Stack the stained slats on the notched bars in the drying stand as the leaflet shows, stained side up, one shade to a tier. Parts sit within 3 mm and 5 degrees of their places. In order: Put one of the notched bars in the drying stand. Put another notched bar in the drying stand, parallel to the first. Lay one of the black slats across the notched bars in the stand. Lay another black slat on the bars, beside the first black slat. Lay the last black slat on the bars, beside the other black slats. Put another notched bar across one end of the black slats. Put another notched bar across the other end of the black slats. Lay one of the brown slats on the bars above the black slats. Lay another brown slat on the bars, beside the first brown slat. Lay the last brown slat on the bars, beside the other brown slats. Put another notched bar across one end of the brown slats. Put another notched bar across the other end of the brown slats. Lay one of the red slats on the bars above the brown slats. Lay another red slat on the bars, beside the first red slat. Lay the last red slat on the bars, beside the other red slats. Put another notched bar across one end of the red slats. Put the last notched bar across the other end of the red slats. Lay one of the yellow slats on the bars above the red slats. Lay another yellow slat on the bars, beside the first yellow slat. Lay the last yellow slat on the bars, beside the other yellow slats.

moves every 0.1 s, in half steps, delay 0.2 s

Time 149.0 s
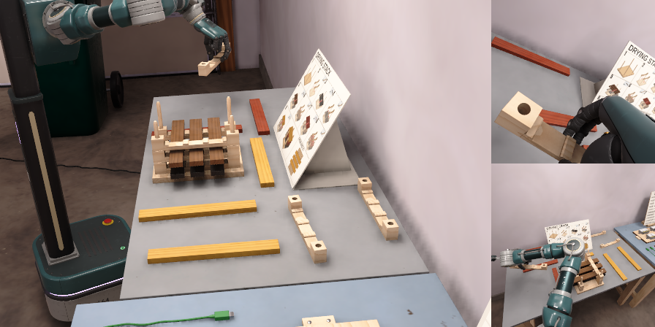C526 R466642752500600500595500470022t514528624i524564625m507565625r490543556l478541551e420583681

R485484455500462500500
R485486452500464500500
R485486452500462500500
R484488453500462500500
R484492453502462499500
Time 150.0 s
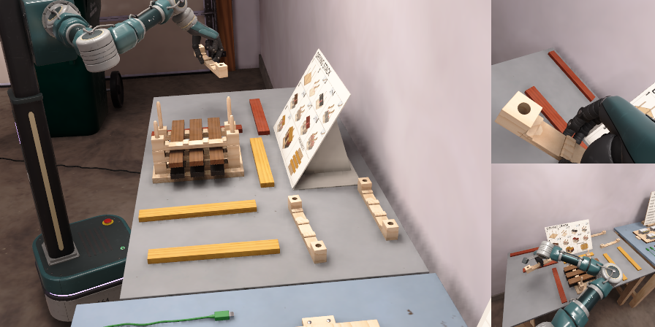C526 R459636725500600501592499539022t515528624i524564625m507565625r490543556l478541551e390603649

R484496450500462500500
R486496449500462500500e467532490
R485496448500460500500e475530495
R483496449500460500500e478524495
R483498449499462498500e482520498
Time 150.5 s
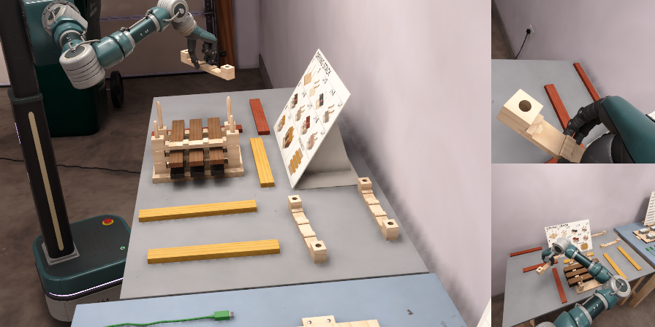C526 R456635711500600501572499569022t516528624i524565625m507565625r490543556l478541551e379613645

R484498446499462498500e487516499
R484498446500462500500e493510500
R484498446498462501500e494506499
R483498444498462501500e500502500
R483500442500462500500
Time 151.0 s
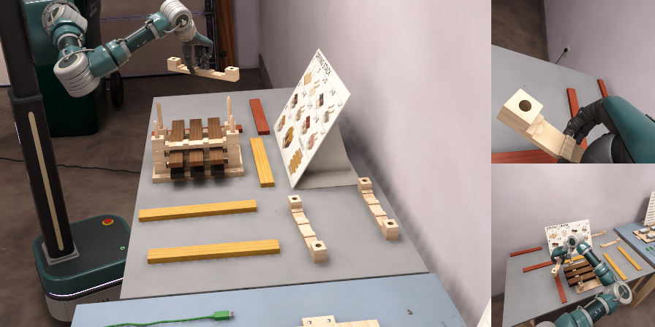C526 R452635696500600501543499590022t516528624i524565625m507565625r490543556l478541551e375618644

R482502440500462500500
R481504438498462501500t502527490m498486494
R481504438497462499500
R481510438499466498500
R482516443500472500500
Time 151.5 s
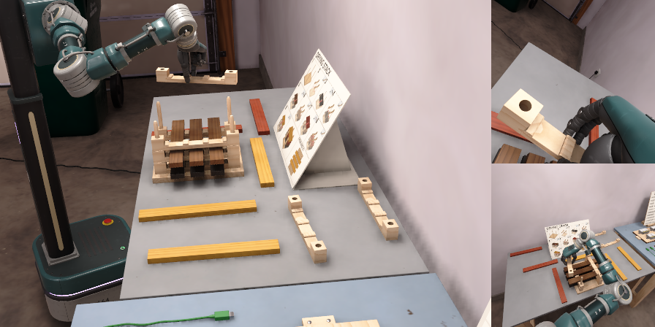C526 R448636680500600501508499600022t516528624i524565625m506565625r490543556l478541551e375618644

R487524458498484501500
R492526477
R495516492
hold
hold
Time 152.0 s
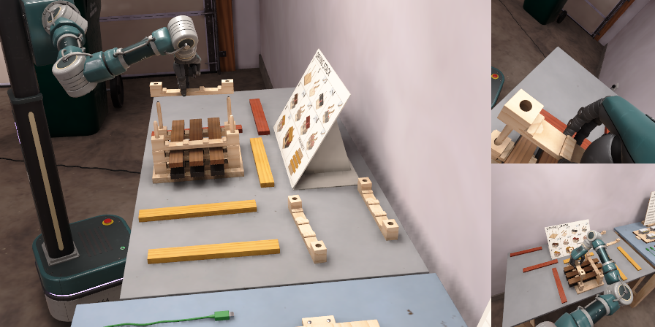C526 R445641668499600501492499600022t516528624i524565625m506565625r490543556l478541551e374618644

R499502503499498498500
R501506504499496496500
R499506503499496496500
R497506502
R497510502
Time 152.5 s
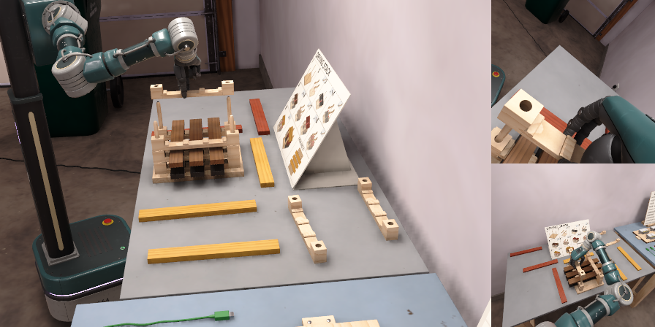C526 R445642668501600501490500599022t516528624i524565625m506565625r490543556l478541551e374618644

R497514502
R498516501
R498518501t501527490
R497524502
R496534501
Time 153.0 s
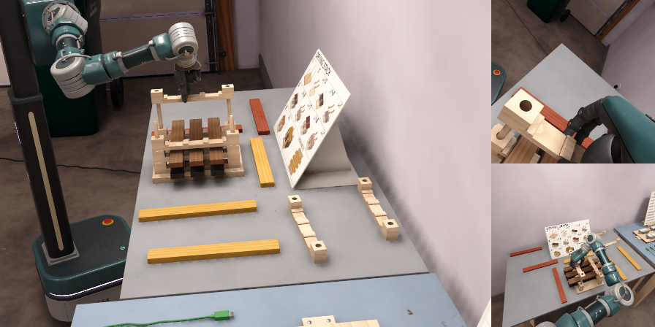C526 R445646668502600500489500599022t516528624i524565625m506565625r490543556l478541551e372619644

R496552501
R496564501501500497500e493512500
R497558502e494514502
R497546502e498510501
R496534501
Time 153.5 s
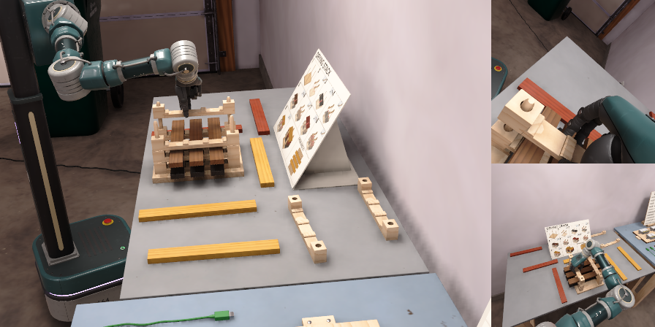C526 R445659668502600501489500599022t515528624i524565625m506565625r490543556l478541551e370621643

R496524501
R496514501
R496508501
hold
hold
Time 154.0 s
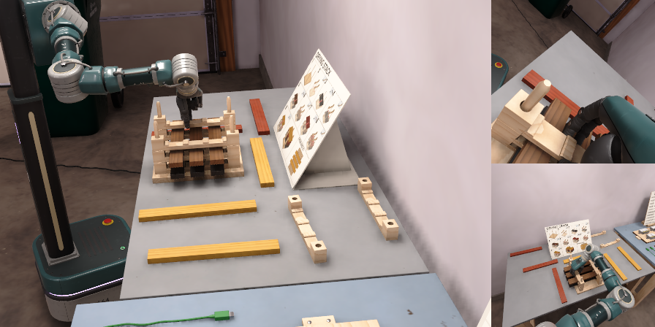C526 R445666668503600501489500599022t515528624i524565625m506565625r490543556l478541551e369622643

Rt501515496i499492498m500493497
Rt501500500i500499500m500499500
R498498501t500499500i500501500m500501500
Rt500499500i500502500m500501500
R498496501t500499500i500502500m500502500
R497490502t500498500i500502500m500502500
R498474504t500492500i500508500m500508500r500498503l500500502
R498456508t500491500i500510500m500510500r500499503l500499503
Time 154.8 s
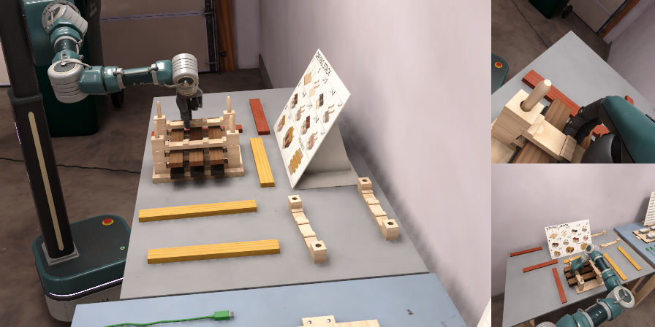C526 R445666668503600501489500599027t515525624i524568626m506567626r490543556l478541551e369622643

R499442527501500502500r500498506l501498506
R498442549l500499503
R498474570499500503500e514496503
R498512585r500500502l500500502e512502504
R500530591r500500502
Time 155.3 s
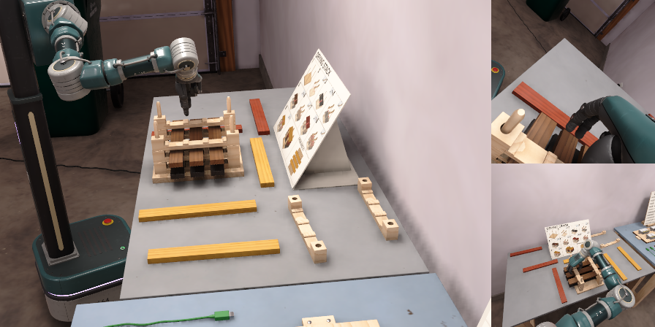C526 R445655674502600501490499599047t515516624i524578626m506577626r490541562l478540556e370620643

R499536589501502502500r500500502
R498548580r500500502l500500502
R496560567e519464500
R497570543l501500501e519458500
R497572521500502500500r500499501e521466503
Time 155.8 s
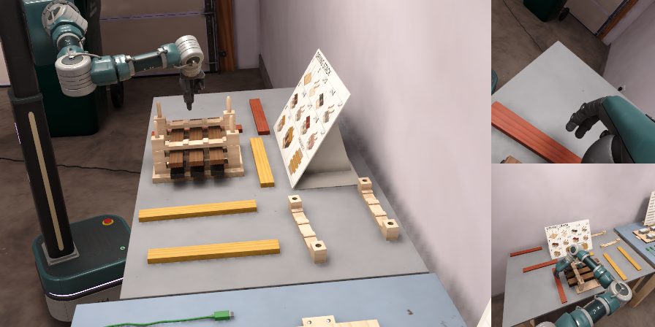C526 R445663696500600500490500600047t515516624i524578626m506578626r490541565l478540558e375618644

R498558508e517476503
R497538502e511484502
R496518501e506490501
R497506499
hold
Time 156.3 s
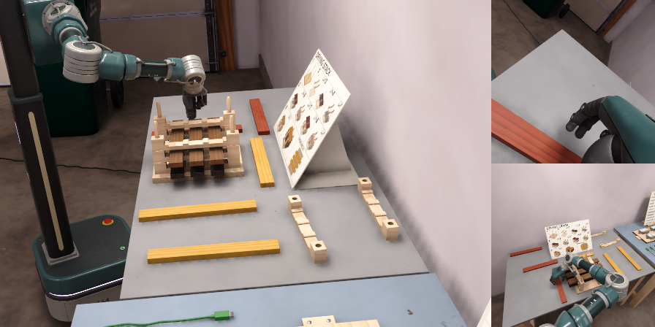C526 R445679703499600501491499600047t515516624i524578626m506578626r490540566l479540559e380609645

R498498501
R498500501
R504510502
R508522505
R507530503
R503532501e523486506
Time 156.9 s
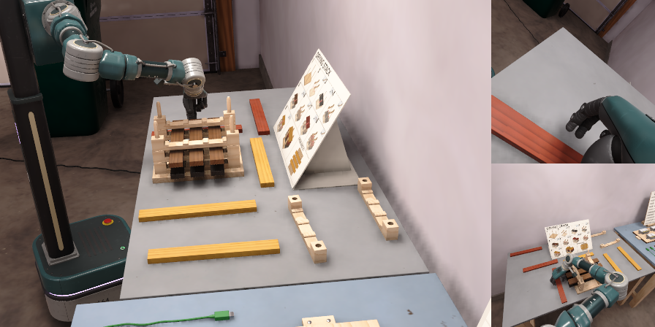C526 R445681703500600501491499600047t515516624i524578626m506578626r490540566l479540559e381608645

R498528501
R498522501
R498512501499500498500
hold
hold
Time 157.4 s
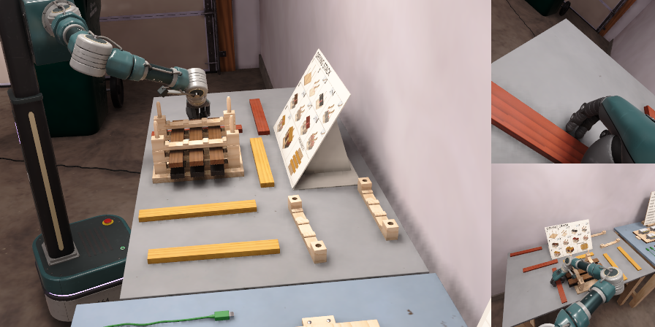C526 R447688703499600501491499600047t515516624i524578626m506578626r490540566l479540559e386606647

hold
R497496502t500503500i500496499m501496499
Rt500508500i500491499m501494499
R498496501t500510500i500495500
Rt500504500i500496500m500495500
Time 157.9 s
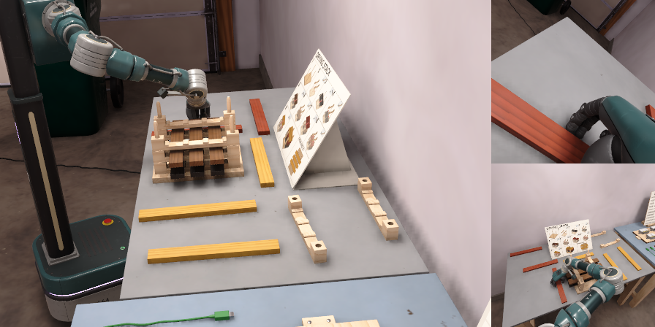C526 R447689703500600500491500600044t515517624i524576625m506576625r490540566l479540559e386606647

Rt500498500i499501500m500496500
Rt501511498i499494499m499495499r500500499
Rt502527492i498488497m499490496r500500497l500500497
R496494501t504538486i498483495m499485494
R496474501500502500500t504535487i498483495r500500497
R498446501500506500500t504535487i498481495m500483493r500500497l501501498
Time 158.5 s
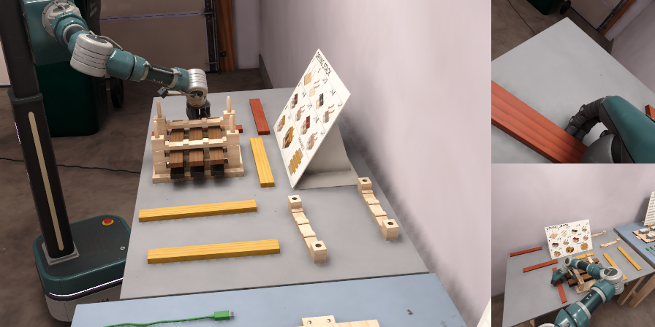C526 R447689703500600500491500600033t515523624i524571625m506571625r490540565l479540558e386606647

R498418501500518500500r500500497l501501498
R497400499500532500500r500500497l500501498
R499398498500538500500t503534487i499482495m499484494r500500497l500500498
R501402497500538500500t503532488i499483495l500500498
R502408496500538500500t503531489i498484496m499485495r500501498l500501498
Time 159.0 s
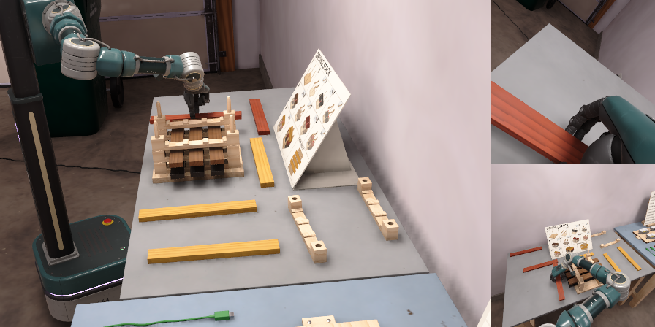C526 R447673703500600500504500600032t515524624i523571625m507571625r490540560l479541554e377607644

R503412493500538500500t503530490l500501498
R503414491500538500500t503529490i498485496m499486495r500501499e478510495
R506416487500540500500r499501499
R507420481500540500500t503528491
R511426473500538500500r500501499
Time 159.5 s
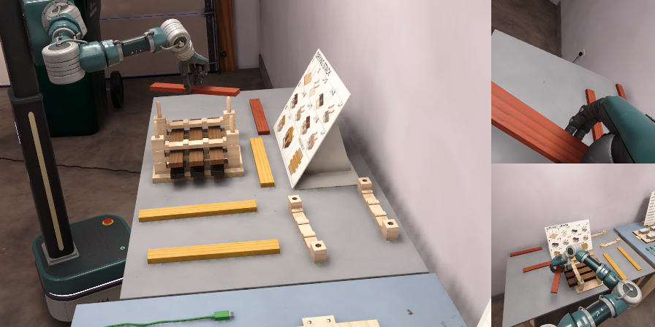C526 R448648701500600500539499592032t515524624i523571625m507571625r490541558l478542551e368609641

R517444460500538500500r500501499
R523466447500538500500
R525498436500538500500e487506499
R523524433500538500500
R512536430500538500500
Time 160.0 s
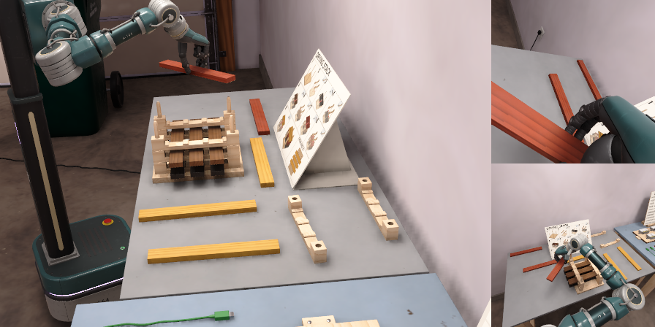C526 R452632691501600501570499572032t515524624i524571625m506571625r490542556l478542551e365609641

R499540429500538500500
R485542429500538500500
R470542429499538498500e437516498
R455542431499538498500
R446542435500538500500
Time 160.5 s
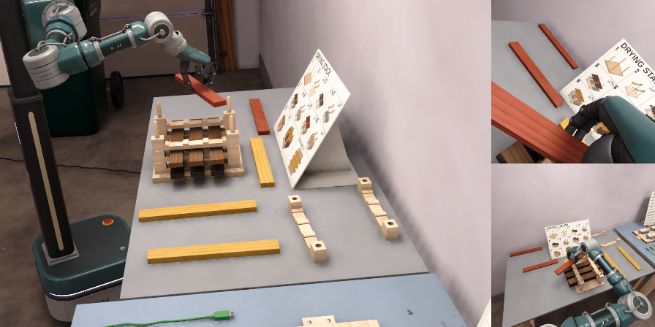C526 R454641672500600502591499542032t515524624i524571625m506571625r490542556l478542551e355610640

R443542439498534501500
R448538446498528501500e437512510
R463532462500516500500
R480526480500506500500
R492516491
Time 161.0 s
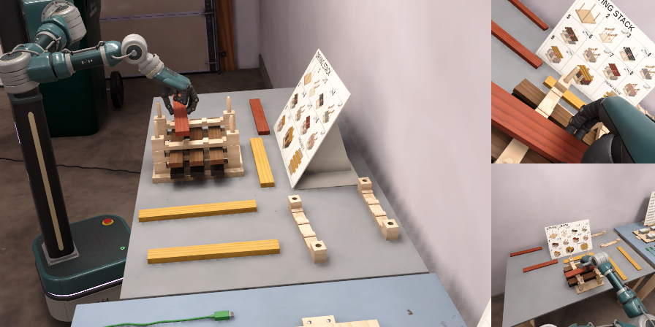C526 R441653654501600501599499511032t515524624i524571625m506571625r490542556l478542551e335614641

hold
hold
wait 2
R501498504
R502498503
R502498503
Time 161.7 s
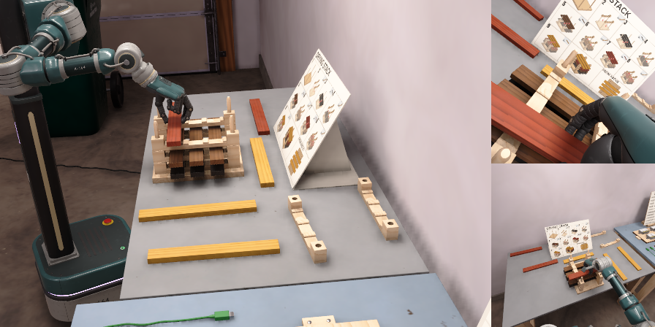C526 R438656651501600501600499508032t515524624i524571625m506571625r490542556l478542551e331615642

hold
hold
R499506503
R498514504501502497500
R498520504
R498522504
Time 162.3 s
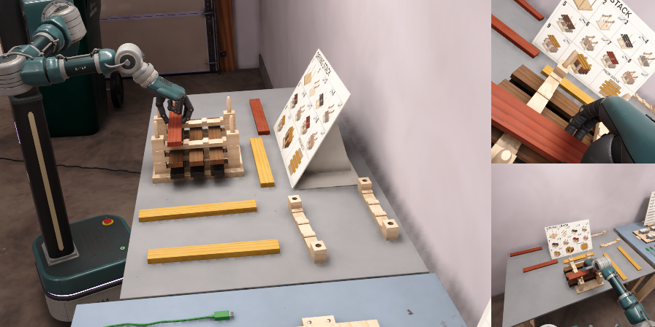C526 R439657651501600501600499508032t515524624i524571625m506571625r490542556l478542551e332615642

R499520503
R501516502
R501510502
R499508503
hold
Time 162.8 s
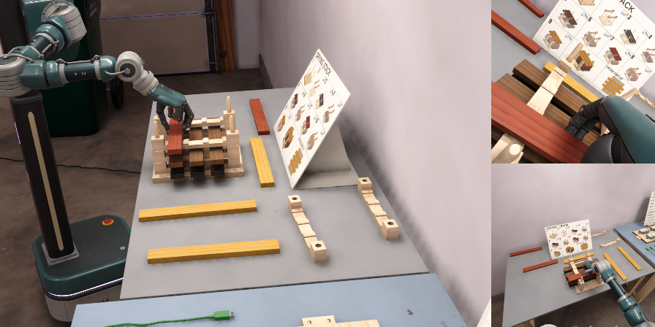C526 R439663651502600501600498507032t515524624i524571625m506571625r490542556l478542551e331616642

hold
Rt502521494i499488497m500489496r500501500
Rt501507499i500496499m500496499
R499498503t500499500i500501500m500501500r500499500
R499496503t500499500i500501500r500499500
R499496503t500499500i500502500m500502500
R499490503t500499500i500502500m500502500
R502470506t500494500i500506500m500505500r500500501l500499501e509502499
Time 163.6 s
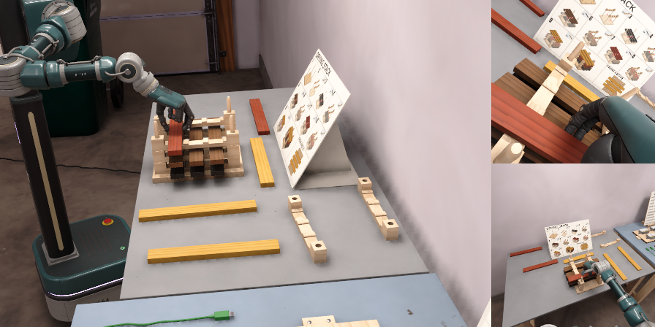C526 R439663651502600501600498507036t515521624i524572625m507573625r490542556l478542551e331616642

R509454513t500493500m500505500r500499502l500498504e512500497
R529456541t500496500i500503500m500503500r500499506l500499503
R549472568r500499504l501499506
R560498585r500500503
R562518588r500500502l501499504e584492493
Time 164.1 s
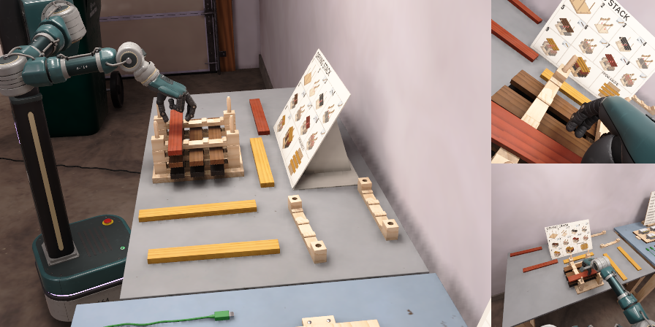C526 R441655655502600502600498507048t515515624i524578625m507578625r490541559l478540554e334615641

R562526591500498500500r500500502l500500502e586494496
R562526591r500500502e595488502
R561528589r500500502e599486509
R561526589r500500502
R561526589500500500500
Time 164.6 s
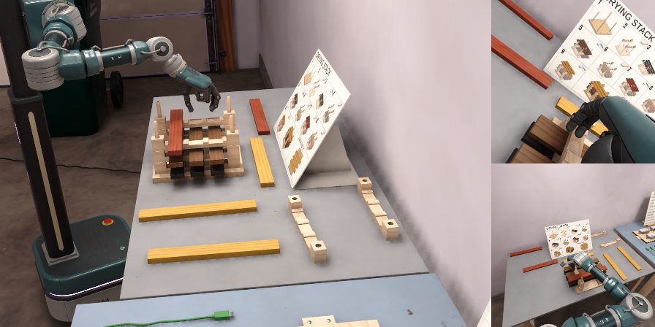C526 R458659678502600501600498508048t515516624i524578625m507578625r490540564l479539559e357611640

R561526589
R560526588
R560526588499498498500
R560526588
R560526588
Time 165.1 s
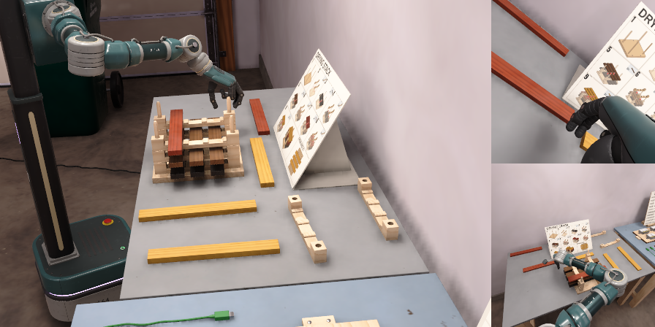C526 R475667702501600501600499508048t515516624i524578625m507578625r490540566l479539559e386605647

R560526588500500500500
R557524587
R553522580
R547520568
R532520549
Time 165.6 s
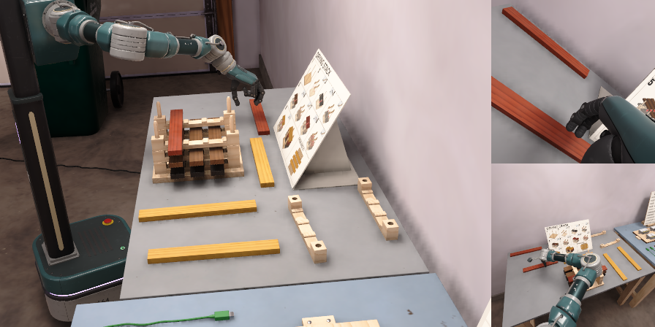C526 R492674726500600501600500509048t515516624i524578625m507578625r490540566l479539559e411602665

R516518528
R505510511e514492517
Re508490509
hold
hold
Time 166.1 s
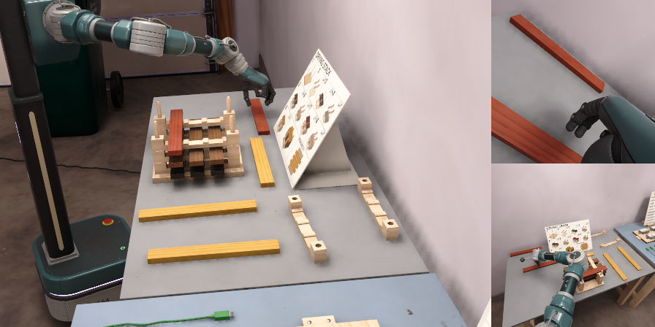C526 R500680737500600501600500509048t515516624i524578625m507578625r490540566l479539559e420603677

hold
hold
R494498499
hold
hold
R497498499
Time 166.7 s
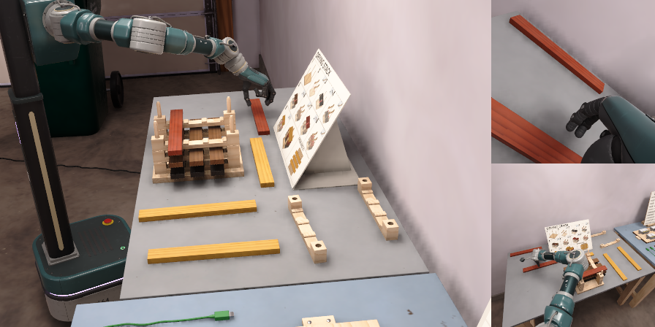C526 R500680737501600501600499509048t515516624i524578625m507578625r490540566l479539559e420603677

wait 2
R498510494
R498524489
R498532489
R497532495
R497528499499498498500
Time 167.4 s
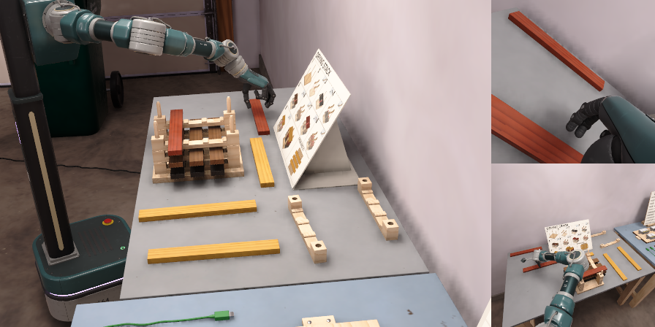C526 R500682736501600501600499509048t515516624i524578625m507578625r490540566l479539559e420603676

R498522501
R497512502
R497502502
hold
hold
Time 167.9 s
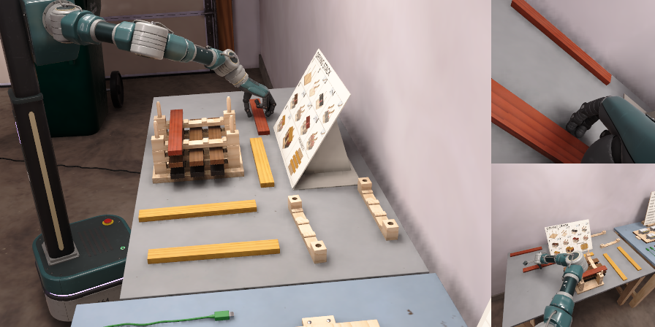C526 R500689735501600501600499510048t515516624i524578625m507578625r490540566l479539559e421606677

Rt500503500i500497500m500497500
Rt500509500i500492500m500492500
Rt501503500i499499500m500499500
Rt501515497i499493499m499493498r500500499l500500499
Rt500499500i500496500m500496500r500500501l500499500
Ri500499500m500499500r500500501
